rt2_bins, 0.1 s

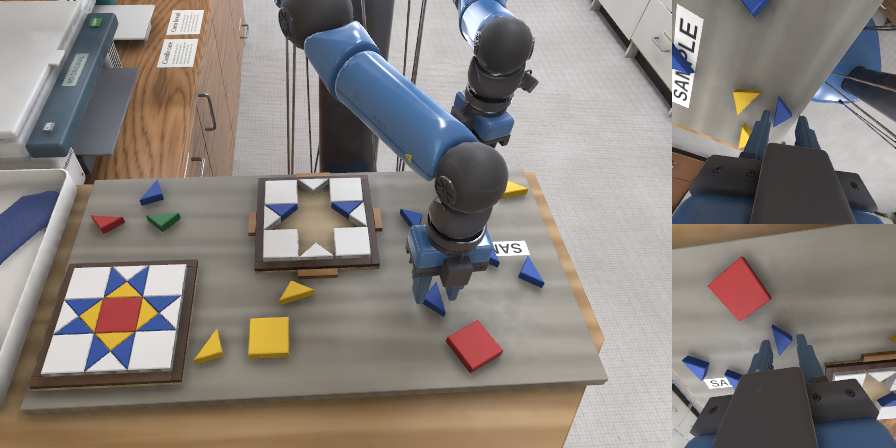R 573 97 56, 0 0 -100, 13 -99 0, 36. L 322 183 60, 0 0 -100, -93 -38 0, 37. Base. Camera 957 -54 669, -63 2 -77, 0 100 2

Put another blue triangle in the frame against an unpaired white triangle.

0 128 128 124 128 128 128 158 128 128 128 128 128 128 156 128 128 128
